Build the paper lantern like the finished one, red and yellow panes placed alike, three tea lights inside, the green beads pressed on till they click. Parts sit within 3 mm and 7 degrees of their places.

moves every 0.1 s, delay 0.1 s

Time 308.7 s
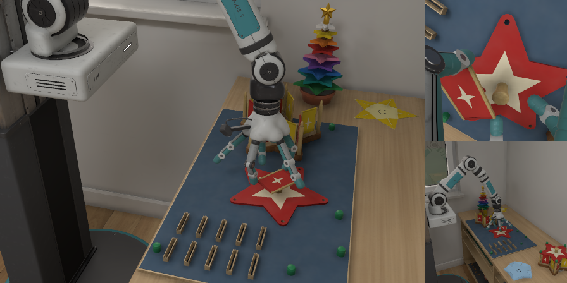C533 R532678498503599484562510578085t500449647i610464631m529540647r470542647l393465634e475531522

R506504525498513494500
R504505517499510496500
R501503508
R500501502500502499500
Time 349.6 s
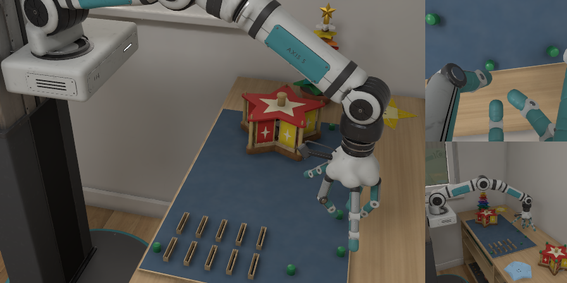C533 R567676447499600500599501515028t500478647i612464630m513518646r487518647l387463629e486572493

R500532494500510499500
R500517499500505500500
R499505500
hold
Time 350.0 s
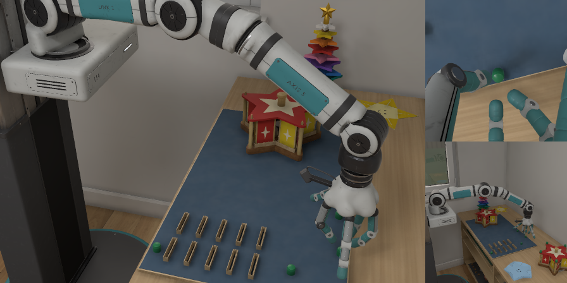C533 R568685445499600500600501506028t500478647i612464630m513518646r487518647l387463629e488580492

hold
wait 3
R499498501
hold
hold
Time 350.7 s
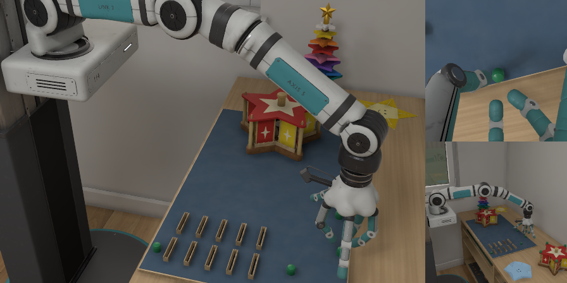C533 R568685446499600500600501506028t500478647i612464630m513518646r487518647l387463629e487579492

hold
R500505502
R500511503
R500515502
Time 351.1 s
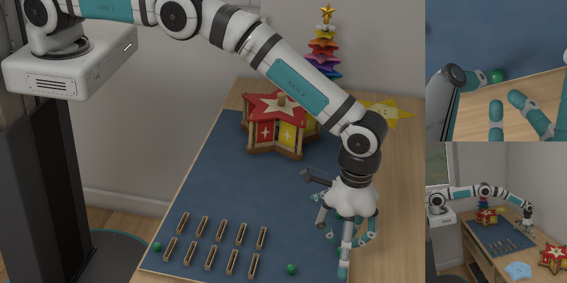C533 R568687446499600500600501506028t500478647i612464630m513518646r487518647l387463629e488581492

R499515501
R499513500
R499510500
R499505500
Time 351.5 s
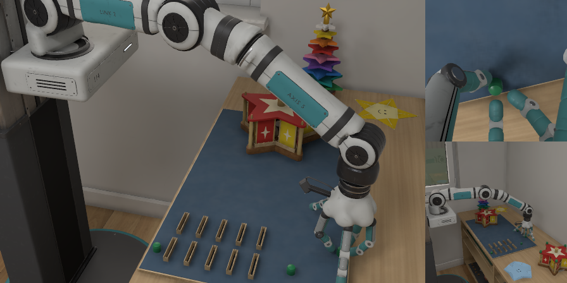C533 R568693446499600500600501506028t500478647i612464630m513518646r487518647l387463629e488587492

R499502501
hold
hold
Rt500502500m499499500r501499500
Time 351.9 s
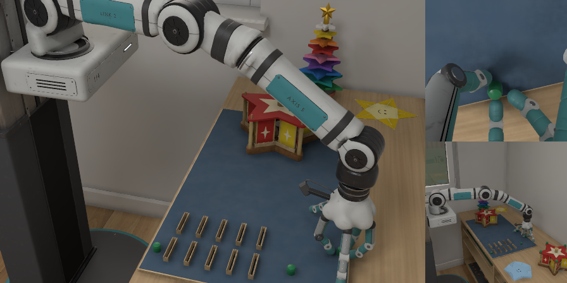C533 R568694446499600500600501506028t500478647i612464630m513518646r487518647l387463629e488587492

Rt500505500m498496500r503496500
Rt500505500
Rt500505500m497496500r503496500
Rt500505500m497496500r503496500
Rt500505500m497496500r503496500
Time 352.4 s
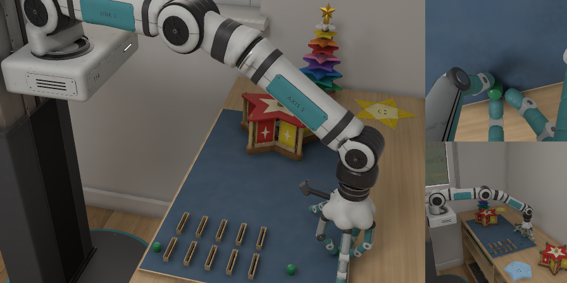C533 R568694446499600500600501506018t500484647i612464630m511514647r490514647l387463629e488587492

Rt500501500m497496500r500499500
Rt500502499m499499500r501498499
Rt500505497i500500499m498497498r503496497l501501501
Rt500509495i498501502m497495496r505493496l504501503
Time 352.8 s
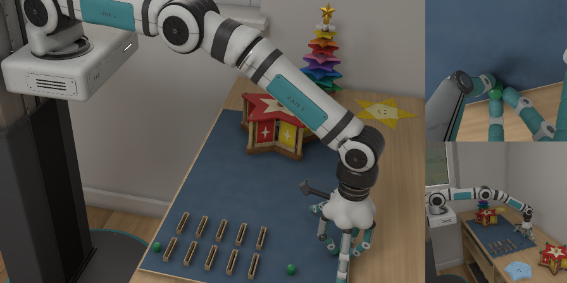C533 R568694446499600500600501506015t500485647i612464630m509512647r490513647l387463629e488587492

Rt500509495i494502505m496495496r505493496l507502506
Ri493502506l506502505
Ri493502505l506502505
Ri496501503l506502505
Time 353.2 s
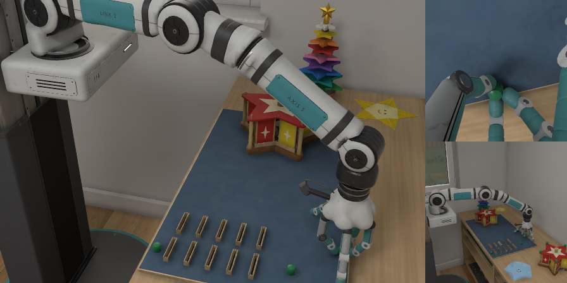C533 R568694446499600500600501506013t500486647i604466637m508512646r491513647l393465634e488587492

Ri497501502r505493496l506502505
R499496500t500509496i495502503m496495497l506502504
R499485501i496501503l506502504
R499472503i496501502
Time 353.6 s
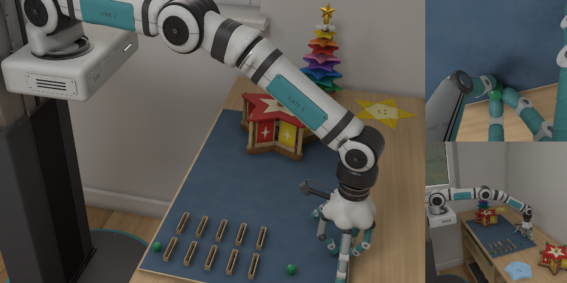C533 R568693446499600500600501506013t500486647i599468640m508512646r491513647l400467640e488585492

R500460511t500509495i497501502l505502503
R500454520500501500500i499500500m496494496r505492495
R501455531i498501501l504501502
R502461539500500500500l503501502
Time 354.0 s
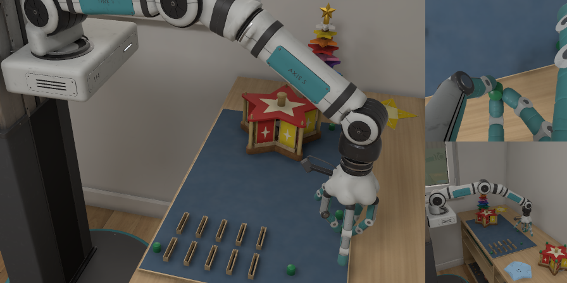C533 R568676452500600500600500505013t500487647i596469642m508512646r491513647l405469643e487567497

R503470546i497501502l503501501
R503476550
R503482553
R503486554i499500500m496495497l502501501
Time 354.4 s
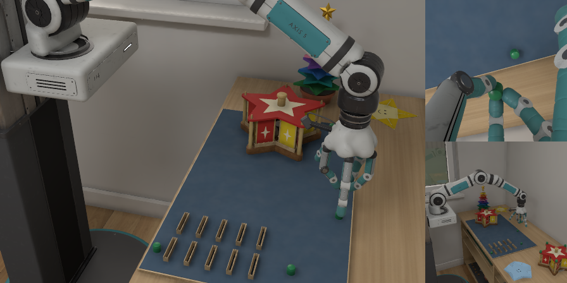C533 R570664473500600500600500505013t500486647i594470644m508512646r491513647l409470644e486553508

R502490554
R502493554
R503495554i498501501
R503496555
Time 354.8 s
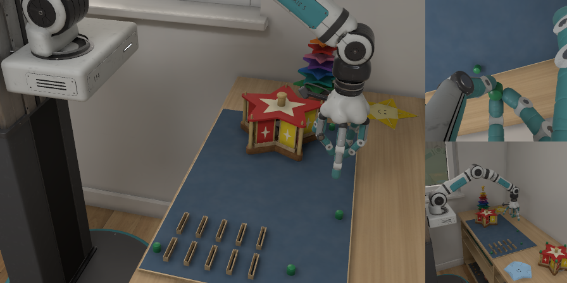C533 R571660496499600499600501505013t500487647i593470644m508512646r491513647l410471645e486546519

R503498555
R503498555
R502499555
R502499554
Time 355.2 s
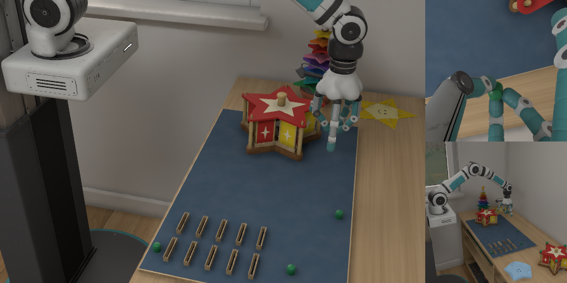C533 R573660520499600499600501505013t500487647i591471645m508512646r491513647l410471645e486545530

R503499554
R503499554
R503499555
R502499553
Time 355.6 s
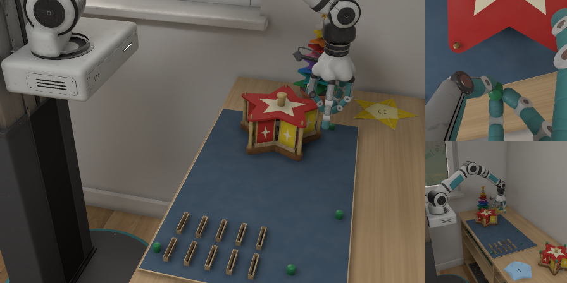C533 R575660544499600499600501505013t500487647i591471645m508512646r491513647l410471645e487546541

R502499544
R501499533
R500499517
R499499505
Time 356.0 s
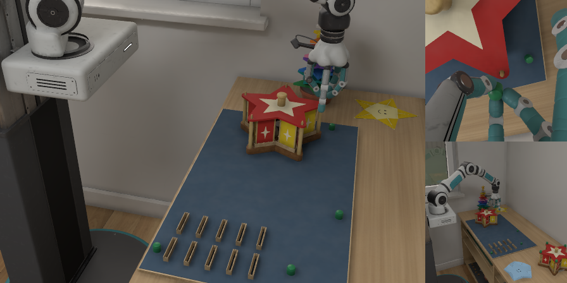C533 R576660562499600499600501505013t500487647i591471645m508512646r491513647l410471645e488548548

hold
hold
R499498499
hold
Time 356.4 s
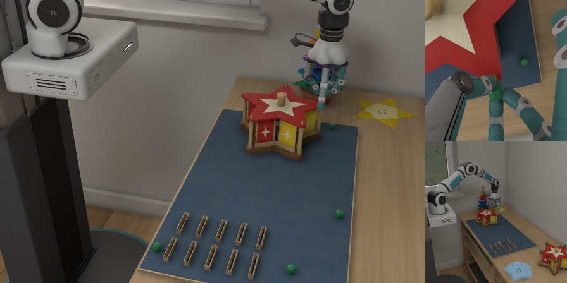C533 R576660562499600500600501505013t500487647i591471645m508512646r491513647l410471645e488548548

R499498498
hold
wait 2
R497503500
R496508500
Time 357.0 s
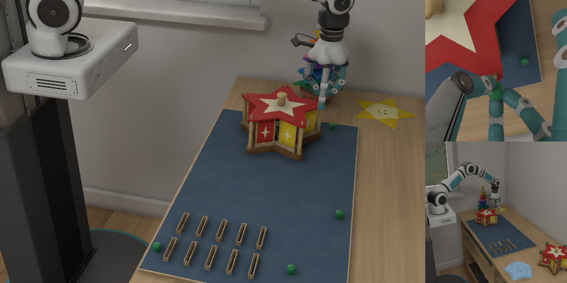C533 R576660562499600500600501505013t500487647i591471645m508512646r491513647l410471645e488548548

R497509500
R498508499
R499506499
R498506499
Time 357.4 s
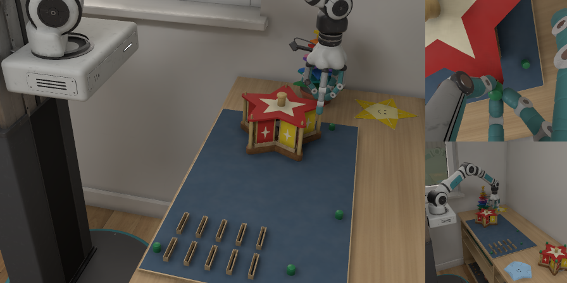C533 R575664562499600500600501505013t500487647i591471645m508512646r491513647l410471645e489550548

R499504499
R499502499
R499500499
hold
